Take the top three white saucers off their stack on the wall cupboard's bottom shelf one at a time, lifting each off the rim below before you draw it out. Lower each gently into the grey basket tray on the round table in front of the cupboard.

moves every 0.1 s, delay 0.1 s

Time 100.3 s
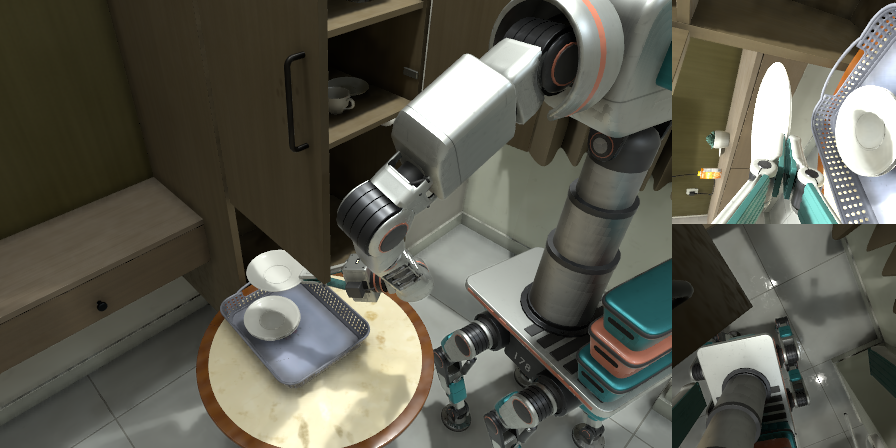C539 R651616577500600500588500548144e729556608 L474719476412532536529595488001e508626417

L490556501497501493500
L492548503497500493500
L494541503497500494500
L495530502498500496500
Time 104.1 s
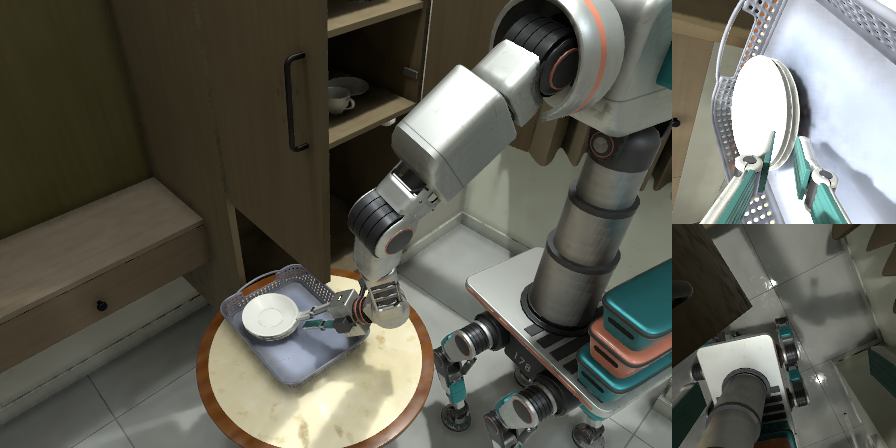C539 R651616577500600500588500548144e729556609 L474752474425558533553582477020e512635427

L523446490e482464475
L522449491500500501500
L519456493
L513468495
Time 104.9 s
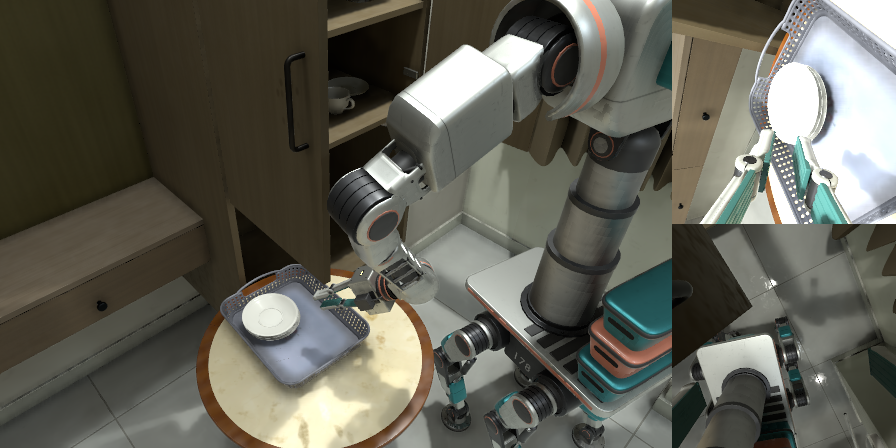C539 R651616577500600500588500548144e729556609 L486728469425558533552582476020e504618416

hold
hold
hold
hold
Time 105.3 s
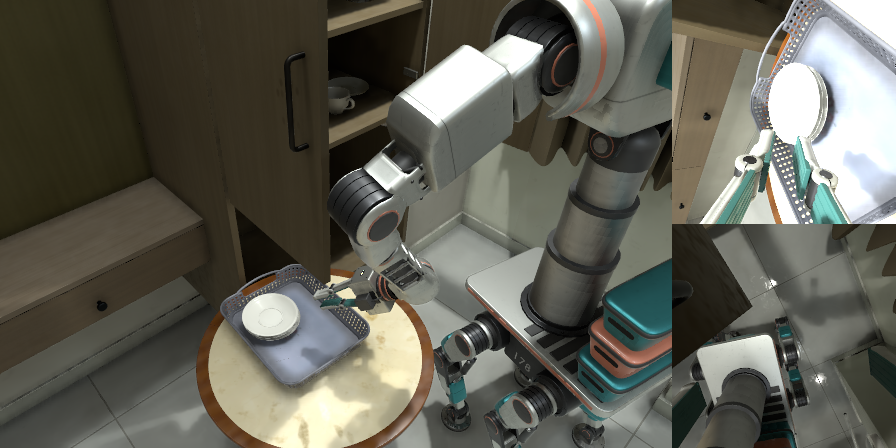C539 R651616577500600500588500548144e729556609 L486728469425557533552582477020e504619416

hold
hold
hold
hold
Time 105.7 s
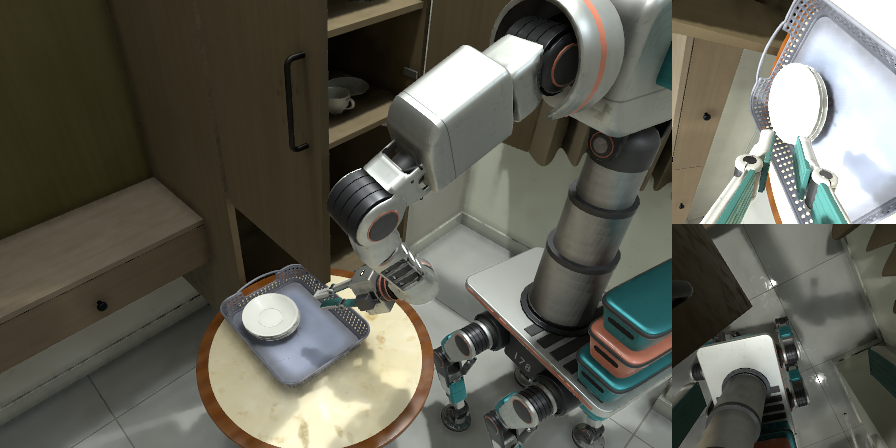C539 R651616577500600500588500548144e729556609 L486728469425557533552582477020e504619416

done
